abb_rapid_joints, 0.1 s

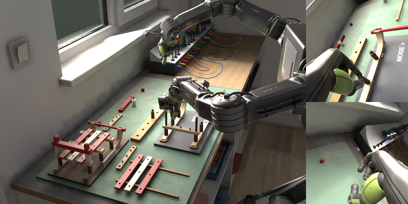R joints 113 34 -123 78 -101 90 -65, 583 -330 185, 0 0 -100, 27 -96 0, 17, tips 17 24 106, 17 70 108, 6 43 74, -10 40 66, -22 39 59. L joints 81 29 -94 94 77 -40 9, 509 -12 82, 3 -9 -100, -50 86 -9, 0, tips 17 -37 124, 17 -54 125, 7 -45 63, -10 -43 55, -22 -42 51. Torso joints 336. Base. Camera 405 1185 763, 13 -88 -46, -99 -14 -2
T_ROB_R: MoveAbsJ [112.7,34.1,-123.4,78.1,-101.4,89.5,-65.4], vmax, fine, tool0;
T_ROB_R: g_MoveTo 17.1;
T_ROB_R: Set_thumb [17.4,24.3,106.1];
T_ROB_R: Set_index [17.2,69.6,107.8];
T_ROB_R: Set_middle [6.3,43.3,74.0];
T_ROB_R: Set_ring [-10.1,40.1,65.7];
T_ROB_R: Set_little [-21.5,39.1,59.4];
T_ROB_L: MoveAbsJ [81.3,29.4,-93.9,94.0,76.8,-40.4,8.5], vmax, fine, tool0;
T_ROB_L: g_MoveTo 0.0;
T_ROB_L: Set_thumb [16.6,-36.8,123.7];
T_ROB_L: Set_index [17.3,-54.5,125.5];
T_ROB_L: Set_middle [6.7,-44.8,62.9];
T_ROB_L: Set_ring [-9.8,-42.8,55.5];
T_ROB_L: Set_little [-21.8,-41.5,50.8];
Set_torso [336.2];
Set_base [0.0,0.0,0.0];

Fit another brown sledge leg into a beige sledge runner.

T_ROB_R: MoveAbsJ [112.6,34.0,-123.4,77.9,-101.3,89.5,-65.5], vmax, fine, tool0;
T_ROB_R: Set_thumb [17.3,24.4,106.0];
T_ROB_R: Set_index [17.3,69.6,107.7];
T_ROB_R: Set_middle [6.3,43.2,73.2];
T_ROB_R: Set_ring [-10.1,40.1,65.8];
T_ROB_R: Set_little [-20.8,39.4,58.7];
T_ROB_L: MoveAbsJ [80.2,29.3,-94.3,93.3,76.2,-39.8,8.2], vmax, fine, tool0;
T_ROB_L: Set_thumb [18.4,-46.5,120.7];
T_ROB_L: Set_index [18.4,-45.5,121.7];
T_ROB_L: Set_middle [6.7,-44.8,63.5];
T_ROB_L: Set_ring [-10.0,-43.0,55.1];
T_ROB_L: Set_little [-21.4,-41.5,50.8];
Set_base [0.0,0.1,0.0];
